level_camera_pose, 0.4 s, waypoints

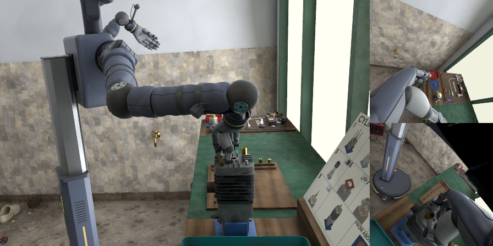R 80 333 819, 0 100 0, -23 0 97, 10, tips 18 29 106, 18 64 108, 7 44 74, -10 40 66, -21 39 59. L -156 22 1869, 82 55 -17, 1 -32 -95, 96, tips 15 12 123, 21 -106 124, 4 -106 125, -13 -107 122, -28 -104 102. Base. Camera 576, -2 26 97, 100 7 0
R520583455500600500477500597010t500500500i500500500m500500500r500500500l500500500 L461505717582555483501468405096t500500500i500500500m500500500r500500500l500500500 B500500500

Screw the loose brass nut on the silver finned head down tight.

R520583455500600500477500597003t500505500i500495500r500500499 L461505717582554483501468405096
